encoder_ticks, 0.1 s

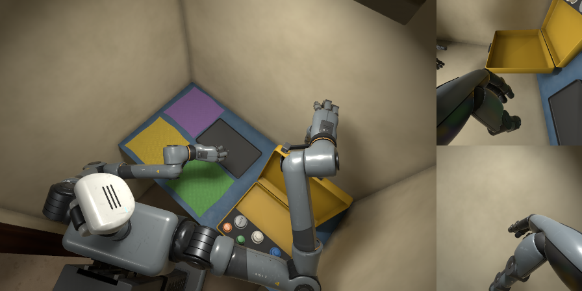R joints -14 81 52 123 72 -69 30, 499 -462 566, 47 -4 -88, 88 -9 47, 96, tips 17 -13 122, 29 106 123, 6 107 125, -18 107 121. L joints 29 24 -62 119 10 -41 -19, 471 -164 233, 69 -30 -66, 14 95 -29, 37, tips 17 -20 123, 26 -73 125, 6 -74 124, -13 -41 66. Torso joints 731. Camera 33 -280 1261, 41 11 -91, 26 -96 0
1890,2969,2636,3447,2868,1261,2384,96,17,-13,122,29,106,123,6,107,125,-18,107,121,2378,2320,1347,3400,2161,1580,1836,37,17,-20,123,26,-73,125,6,-74,124,-13,-41,66,731

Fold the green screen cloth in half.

1891,2970,2636,3447,2868,1261,2385,96,17,-13,122,29,106,124,6,107,125,-18,107,121,2316,2338,1379,3427,2180,1463,2022,37,17,-20,123,26,-74,125,6,-74,124,-13,-40,66,731
